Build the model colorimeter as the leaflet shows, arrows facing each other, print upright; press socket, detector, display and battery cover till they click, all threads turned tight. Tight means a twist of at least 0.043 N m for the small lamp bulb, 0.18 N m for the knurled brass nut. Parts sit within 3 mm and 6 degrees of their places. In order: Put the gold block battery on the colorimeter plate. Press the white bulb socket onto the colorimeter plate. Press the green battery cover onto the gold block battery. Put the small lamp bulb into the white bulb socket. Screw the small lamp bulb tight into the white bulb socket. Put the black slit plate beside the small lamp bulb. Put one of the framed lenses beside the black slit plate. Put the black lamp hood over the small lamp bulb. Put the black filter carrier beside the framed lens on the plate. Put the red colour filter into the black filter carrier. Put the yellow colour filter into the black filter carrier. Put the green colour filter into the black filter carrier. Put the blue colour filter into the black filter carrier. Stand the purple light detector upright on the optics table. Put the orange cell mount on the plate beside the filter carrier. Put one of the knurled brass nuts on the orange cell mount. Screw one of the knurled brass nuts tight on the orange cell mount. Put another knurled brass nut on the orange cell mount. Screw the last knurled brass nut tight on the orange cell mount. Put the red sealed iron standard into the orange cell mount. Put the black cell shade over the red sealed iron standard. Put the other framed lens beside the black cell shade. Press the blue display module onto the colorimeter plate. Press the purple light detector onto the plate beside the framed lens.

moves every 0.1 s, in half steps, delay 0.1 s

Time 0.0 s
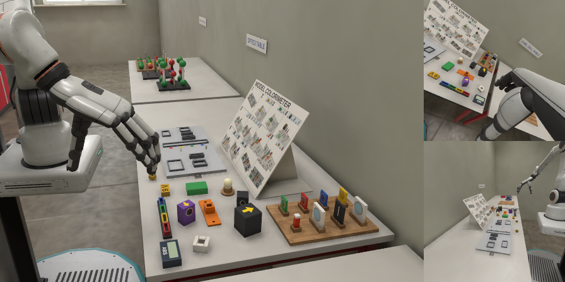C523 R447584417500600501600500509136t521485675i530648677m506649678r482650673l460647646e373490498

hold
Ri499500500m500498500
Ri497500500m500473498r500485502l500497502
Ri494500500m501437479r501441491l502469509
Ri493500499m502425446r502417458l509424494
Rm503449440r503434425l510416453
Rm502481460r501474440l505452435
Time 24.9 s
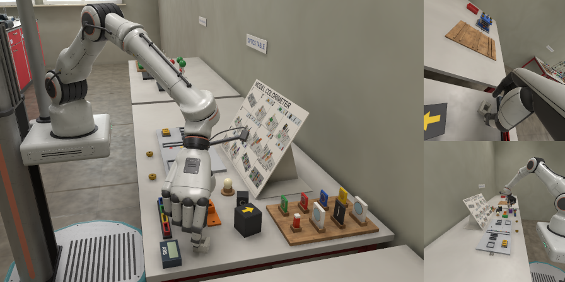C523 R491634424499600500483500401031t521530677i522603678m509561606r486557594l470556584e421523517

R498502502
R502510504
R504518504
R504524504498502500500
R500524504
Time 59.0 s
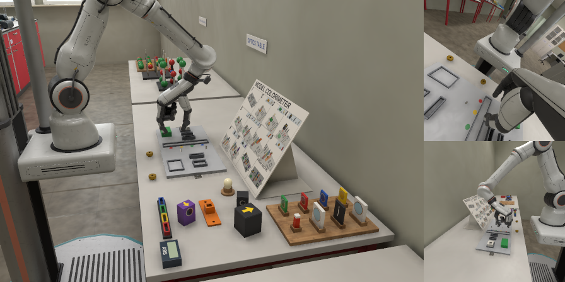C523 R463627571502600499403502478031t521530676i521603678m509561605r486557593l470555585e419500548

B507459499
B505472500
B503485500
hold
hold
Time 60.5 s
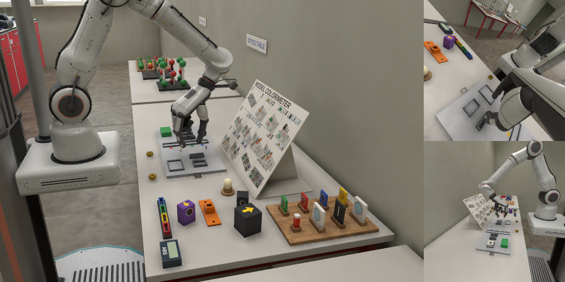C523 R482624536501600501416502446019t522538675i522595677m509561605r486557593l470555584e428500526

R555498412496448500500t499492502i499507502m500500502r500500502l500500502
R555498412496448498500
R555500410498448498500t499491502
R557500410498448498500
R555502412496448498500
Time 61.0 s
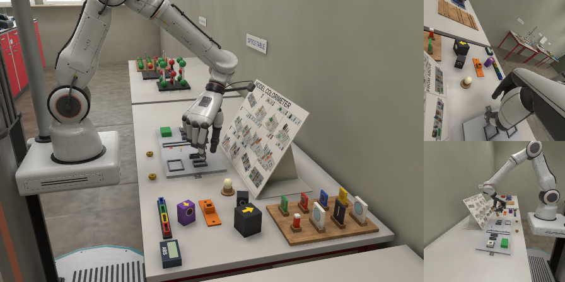C523 R497624513500600502451502413023t521535677i522597678m509562606r486557594l470556585e428499521

R550502418496450498500
R546504424496456498500
R534506442496466498500
R522508462498478498500
R510504482498488496500
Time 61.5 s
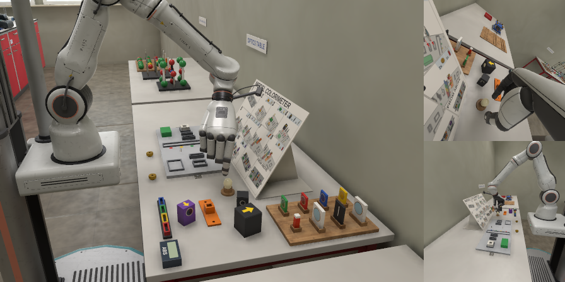C523 R511626491498600501493501400024t521534677i522598678m509562606r486557594l470556585e428498515

hold
R498498500498500498500
hold
R500500500
R498510498
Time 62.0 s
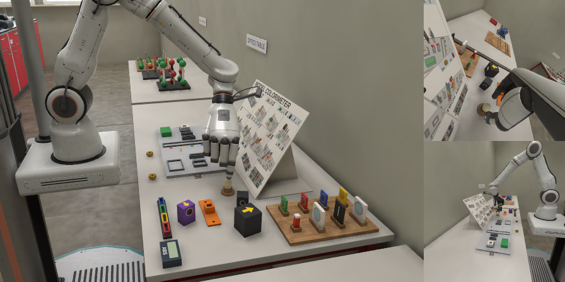C523 R512627490500600500496500400024t521534677i522598678m509562606r486557594l470556585e427498515

R496520494
R494530494
R494534494
R498530496
R498524498t500503500i499496500
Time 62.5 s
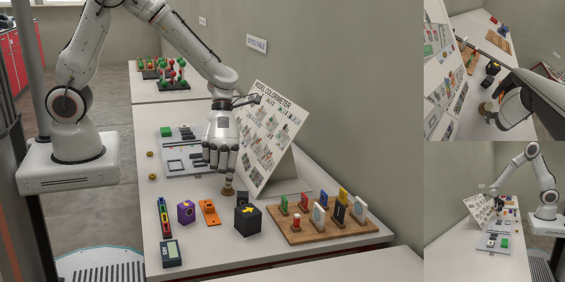C523 R511633489500600500496500400024t521534677i522598678m509562606r486557594l470556585e431500515

R498516500i500496499m500500499l500500499
R498510500t501507499i501493498m500500496r500501497l500500497
R498504500498500500500t500501500i500499500m499500500r499500500l501500500
Rt500503500i500497500m499500500r500500499l501500500
Rt500505499i500495499m500500496r500500496l501501497
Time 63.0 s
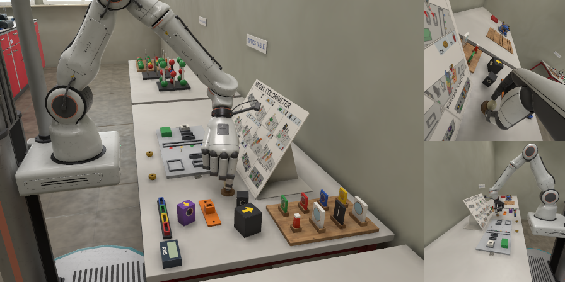C523 R511637489500600499496499400017t522539676i522593678m509561604r486557593l470556584e434502515

Rt500501500i499500500m500500501r500500501l500500501
Rt500503500i500498500m500500501r499500500l501500500
Ri499499501m500500504r500500503l500499503
Rt500503501m500501502
Rt500503500i500496500l500500501
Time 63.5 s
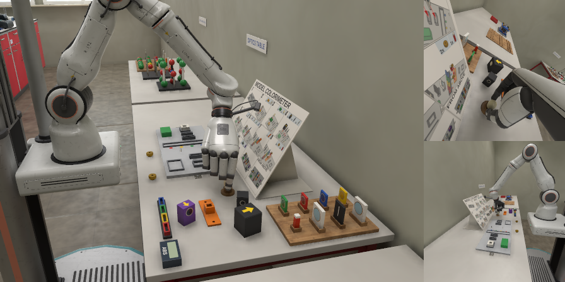C523 R511637489500600499496499400011t522543676i522590678m509561604r486557592l470556584e433501515

Rt500501499i501498499
Rt500505498i501494498m500500496r500500496l501501497
Rt500506498l501501496
Rm500500495r500500496
R500492500m500500495r500500496l501501496
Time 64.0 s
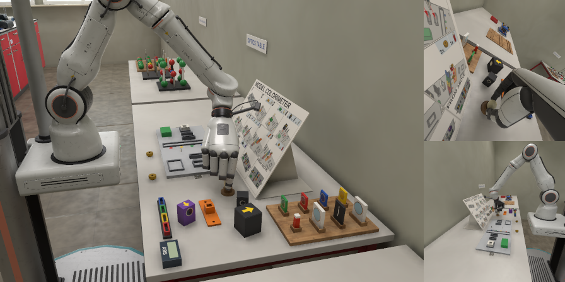C523 R511637489500600499496499400010t521544676i522588678m509562602r486557591l470556582e433501515

R500486500t501506499r500500496
R498478498m500500496r500501496l501501497
R498474498i500495499m500500496r500501496l500501497
R498474500
R500480500i501494499m500500496r499501496l500501497
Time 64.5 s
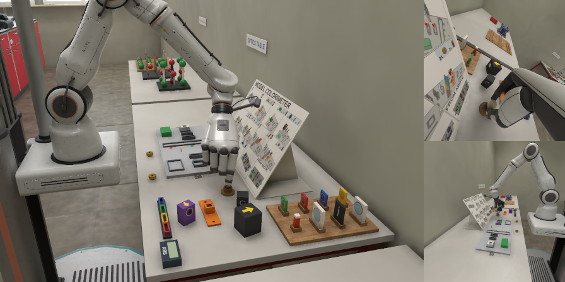C523 R511633489500600499496499400010t521544676i522588678m509562595r486558585l470558577e431500515

R498488500
Rt501507498i501493498m500501496r499501497l500501497
Rr500502498
hold
hold
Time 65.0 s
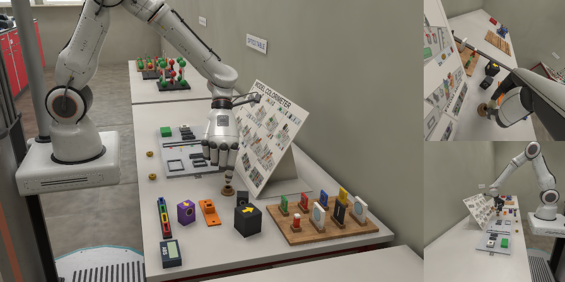C523 R511630489500600499496499400010t522545676i522588678m509563590r486560580l469559572e429499515

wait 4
R492492524500496500500
R484486550500490498500
R474484576500482498500
R467488590500478500500
R465492598502476502500
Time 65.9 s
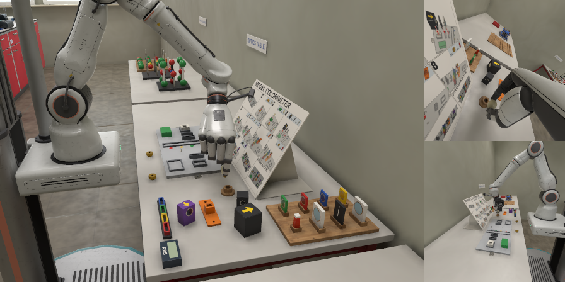C523 R507628501501600499505499400010t522545676i522588678m509563590r486560579l469559572e422497519

R465494598502476502500
R465494598502476500500
R465496600502476500500
R465496600502476502500
R465498600504476502500
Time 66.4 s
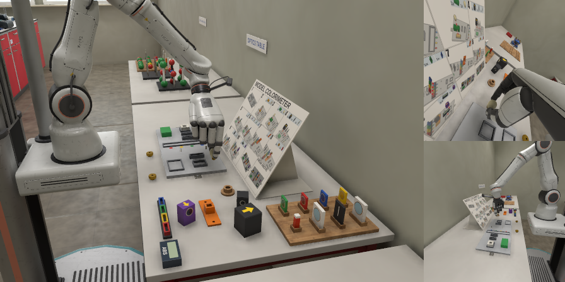C523 R498627528501600498527498404010t522545676i522588678m509563590r486560579l469559572e414495525

R467498598504476502500
R467498598504476502500
R465498600502476502500
R465500598502476502500
R467500600504476502500
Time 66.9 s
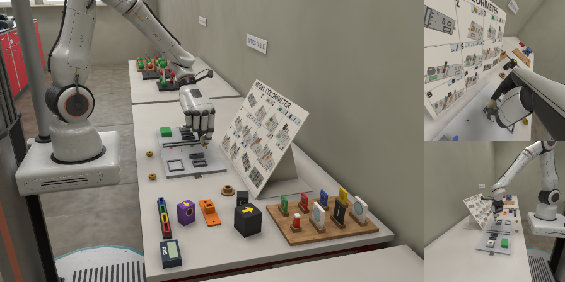C523 R490626552501600498546498411010t522545676i522588678m509563590r486560579l469559572e411495529

R467500600504476502500
R467500600504476502500
R465500600502476502500
R465500600502476502500
R467500598504476502500
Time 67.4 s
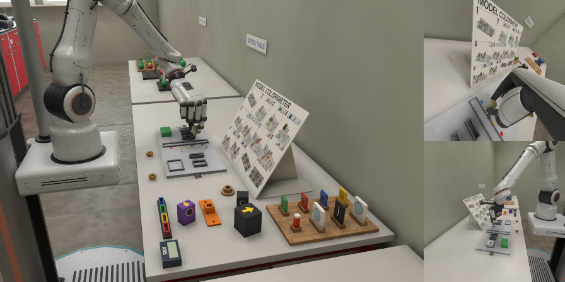C523 R480626582501600498566498425010t522545676i522588678m509563589r486560579l469559572e409497540

R469502598504476502500
R467502598504476502500
R469502594502476502500
R471504584502478500500
R480506566504484500500
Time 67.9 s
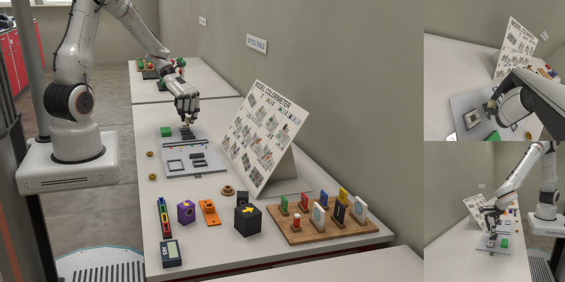C523 R472627608501600499581499441010t522545676i522588678m509563589r486560579l469559572e407501550

R486506544504490502500
R494504520502494502500
R498500506
hold
hold
